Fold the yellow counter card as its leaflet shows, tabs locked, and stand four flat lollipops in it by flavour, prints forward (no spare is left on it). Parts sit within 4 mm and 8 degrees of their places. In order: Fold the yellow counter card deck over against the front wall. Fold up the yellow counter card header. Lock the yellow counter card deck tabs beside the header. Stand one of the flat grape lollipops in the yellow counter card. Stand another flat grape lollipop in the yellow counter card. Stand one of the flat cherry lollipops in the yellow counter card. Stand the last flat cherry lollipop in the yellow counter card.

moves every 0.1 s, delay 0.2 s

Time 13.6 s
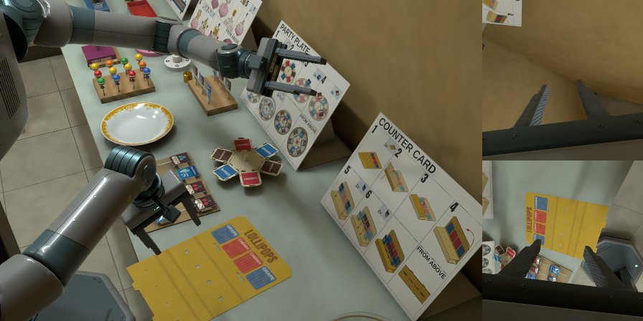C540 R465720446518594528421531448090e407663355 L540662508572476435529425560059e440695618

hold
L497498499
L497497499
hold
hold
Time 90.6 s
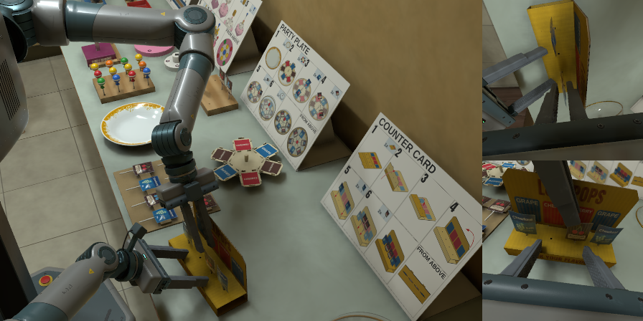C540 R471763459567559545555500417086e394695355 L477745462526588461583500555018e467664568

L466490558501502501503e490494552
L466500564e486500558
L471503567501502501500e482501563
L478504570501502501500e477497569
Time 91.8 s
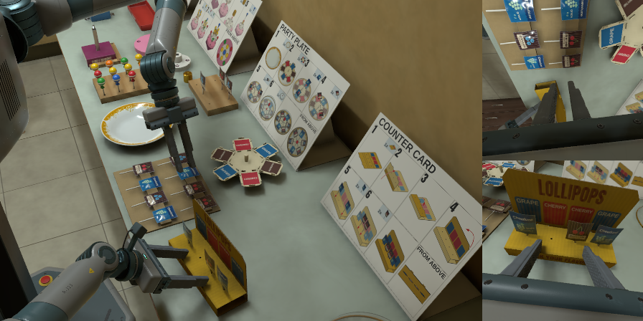C540 R471763459567560544555500417086e394696355 L462739523523589461586500551024e443655627

L510500571e440494548
L510501571e440496543
L510501571501501500500e442500536
L510500571501502500500e444504532
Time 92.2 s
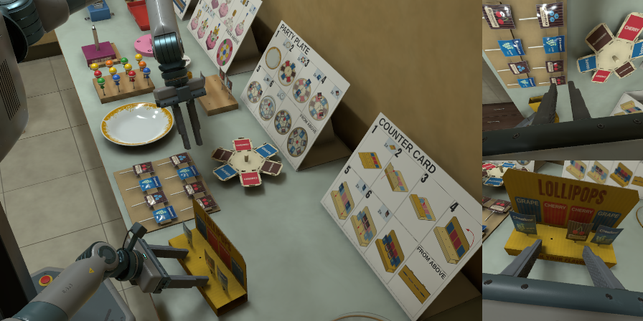C540 R471763459567560544555500417086e394695355 L465740546522589461587500549024e423652646

L509500572501502500503e446506526
L509500572501502500500
L509501572501502500500
L510501571
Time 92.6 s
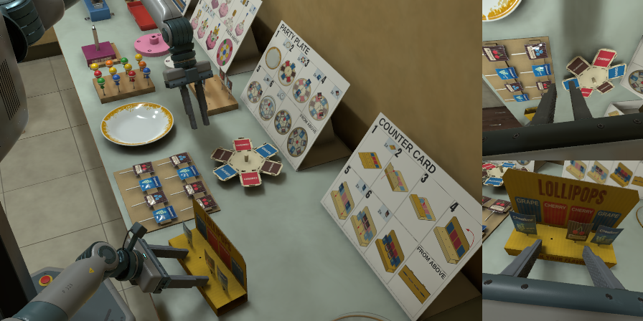C540 R471763459567560544555500417086e394695355 L468740570521590461588500547027e404653657

L510501571501502500500
L510500571
L509500571501502500500
L509499571
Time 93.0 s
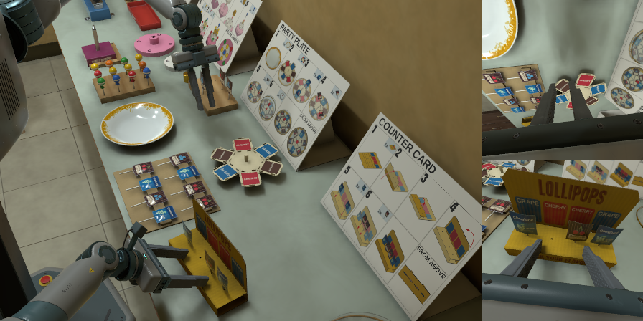C540 R471763459567560544555500417086e394695355 L471741593520590461589500546027e389655662

L509500571502502500500
L510500571
L510500571502502500503
L509500571
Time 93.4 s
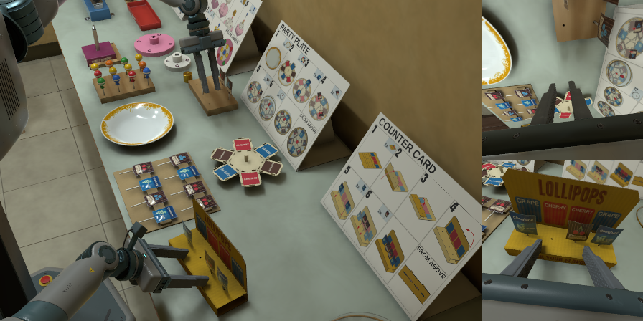C540 R471763459567560544555500417086e394695355 L474741616519590461590500544027e382656664

L509500571501501500500
L508500567501501500500
L508499561501501500500
L507499547
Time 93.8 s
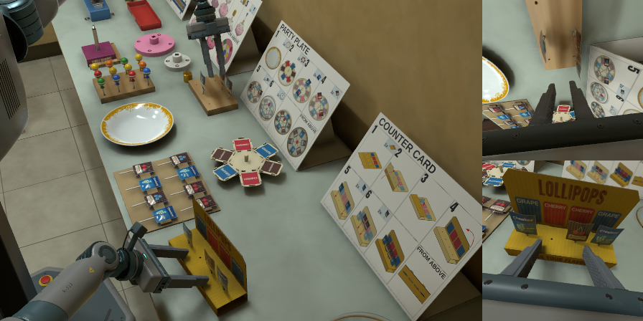C540 R471763459567560544555500417086e394695355 L477741640518590461591500542030e382656664

L505499533501501500500
L502499519
hold
hold
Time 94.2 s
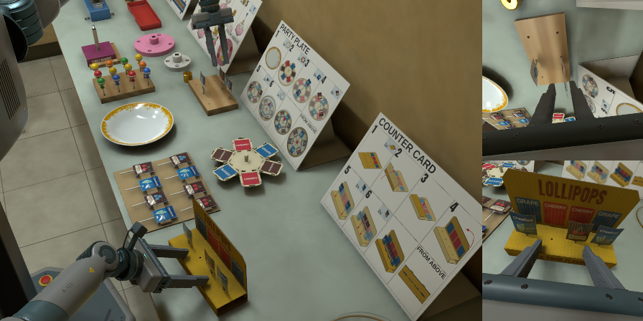C540 R471763459567560544555500417086e394695355 L479741655518590461591500541030e387656663

hold
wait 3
L499499498
L499498497
hold
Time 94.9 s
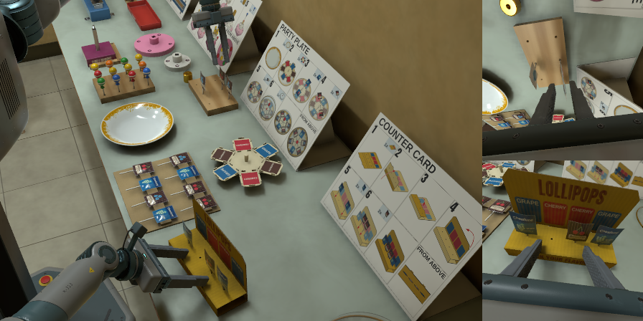C540 R471763459567560544555500417086e394695355 L479741656517590461591500541030e388656662

hold
hold
L499503499
L499509499
L499519499501500500500
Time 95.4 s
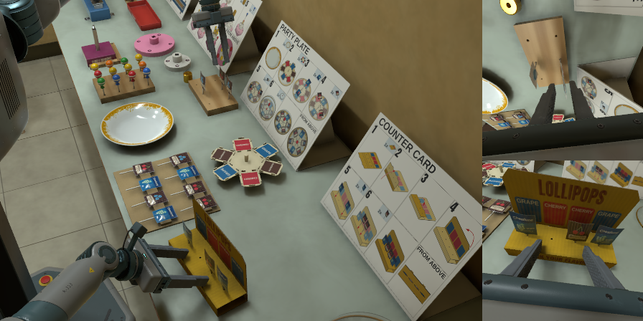C540 R471763459567560544555500417086e394695355 L479741656517591461591500541030e388656662

L500527500
L500530500
L500529500
L499523499
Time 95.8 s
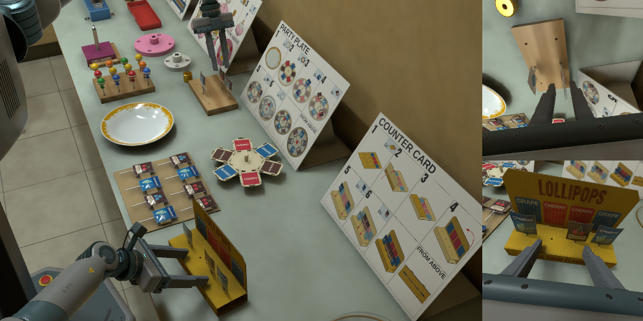C540 R471763459567560544555500417086e394695355 L479748656517591462591500541030e389657662

L499517500
L499509500
hold
hold
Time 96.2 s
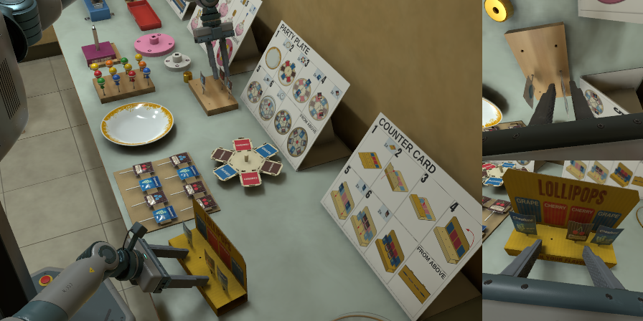C540 R471763459567560544555500417086e394695355 L479756656517591462591500541030e392658661

L500499499500500500470
hold
hold
hold
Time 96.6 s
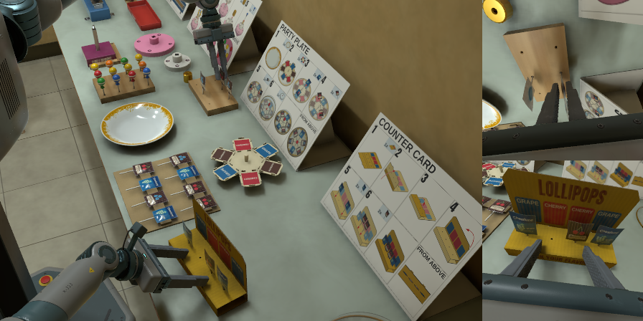C540 R471763459567560544555500417086e394695355 L479756656517591462591500541005e393658661

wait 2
L499493499
L499485499
L500471499
L499459497
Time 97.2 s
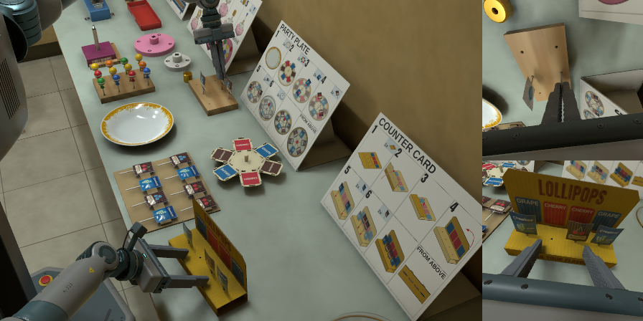C540 R471763459567560544555500417086e394695355 L479756656517591462591500541005e393658661

L498448490500499500500
L497446479
L495457461499498500500
L493473445
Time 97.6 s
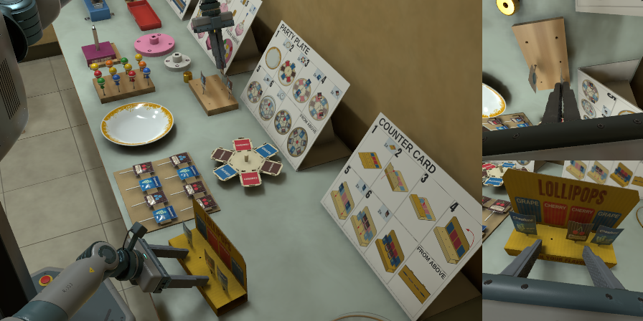C540 R471763459567560544555500417086e394695355 L479743655518591462591499541005e388657662

L491486434499498500500
L491492429
L491494428499499500500
L490495427498499500500
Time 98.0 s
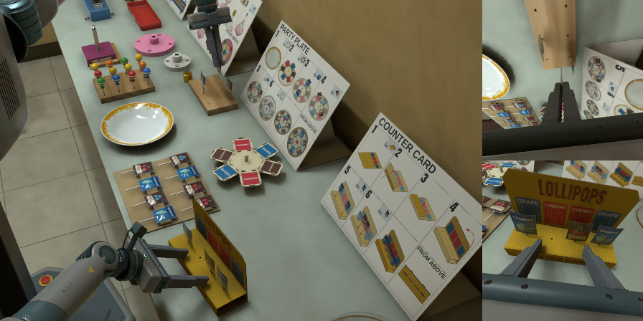C540 R471763459567560544555500417086e394695355 L477734638518591463590499543005e382655664

L491495427498499500500
L491495427498498500500
L491494427
L490494427
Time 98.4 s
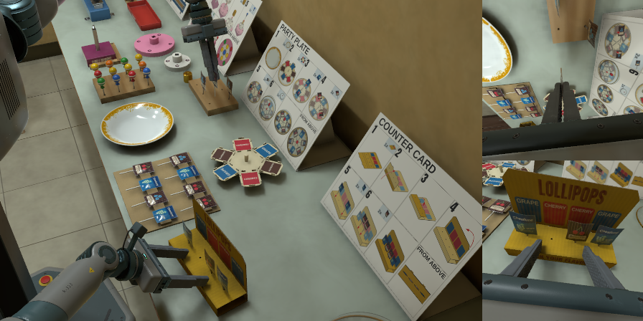C540 R471763459567560544555500417086e394695355 L475733615519591462589500545005e382655664

L490495427499499500500e527498493
Re502499502 L490495428e531496491
L491495427499498499500e537496489
L490495428e541496486
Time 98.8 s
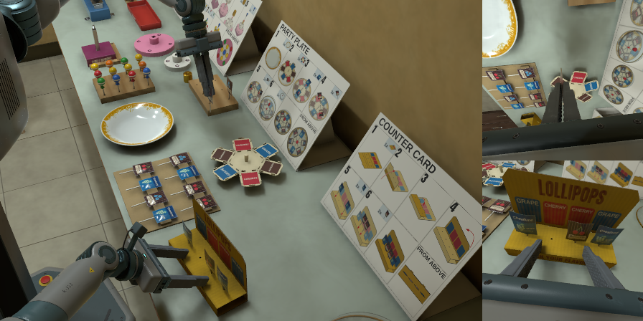C540 R471763459567560544555500417086e394695355 L473732592520590462589500546005e388655662

L490495428e545496483
L489495428499499500500e549495477
L488495428499498500500
L487495428
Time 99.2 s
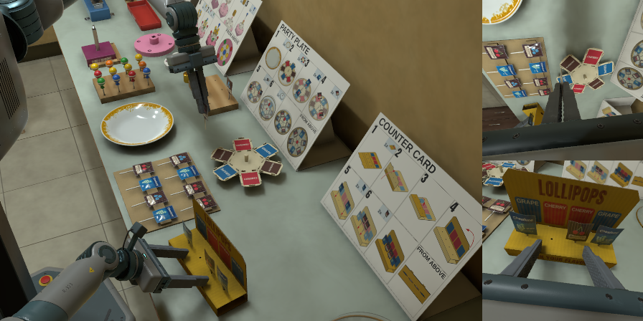C540 R471763459567560544555500417086e394695355 L470730569521590462588500548005e400654658

L487494428
L486495428499499500500e560497457
L485496428499498500500
L484496429
